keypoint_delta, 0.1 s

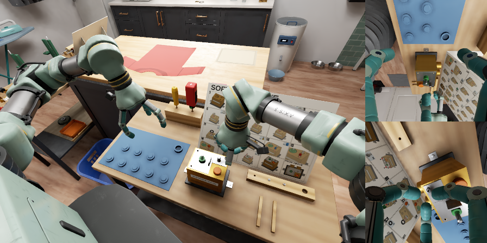R 116 506 322, 0 100 0, -98 0 -21, 20, tips 0 -18 133, 15 9 132, -16 9 133. L -152 413 398, 26 96 -11, -11 14 98, 109, tips 0 63 147, 54 -31 147, -55 -31 147. Base. Camera 651, -6 72 69, 100 8 0

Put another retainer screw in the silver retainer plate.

R523504494504499500495499499t500500500i500500500m500500500 L500500500500501504501499495t500501500i500500499m500500500 B500500500
